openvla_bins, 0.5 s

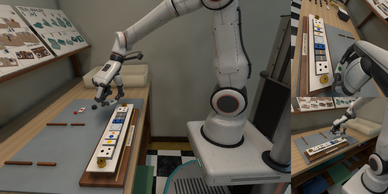R -156 29 723, 6 89 45, -65 38 -66, 20, tips 24 38 154, 24 97 156, 9 63 91, -14 59 82, -31 59 74. Base. Camera 429, -6 -89 -45

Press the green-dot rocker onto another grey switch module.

141 135 111 132 193 160 10 128 128 128 128 128 128 128 128 128 128 128 128 128 128 128 128 128 128
